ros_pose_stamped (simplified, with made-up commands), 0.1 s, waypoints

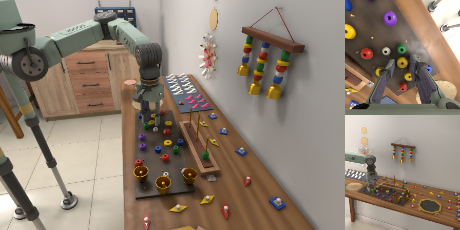R 625 -93 28, 0 0 -100, -75 66 0, 36. Base. Camera 564 -737 468, 18 82 -54, 98 -21 1
pose: {position: {x: 0.6252, y: -0.0931, z: 0.0283}, orientation: {x: -0.410, y: 0.912, z: 0.001, w: 0.001}}
gripper: {position: 0.0363}
base: {forward: 0.0000, left: 0.0000, turn_left: 0.000}

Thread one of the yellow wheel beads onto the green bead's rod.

pose: {position: {x: 0.6253, y: -0.0931, z: 0.0282}, orientation: {x: -0.410, y: 0.912, z: 0.001, w: 0.001}}
gripper: {position: 0.0253}
base: {forward: -0.0001, left: -0.0002, turn_left: 0.000}
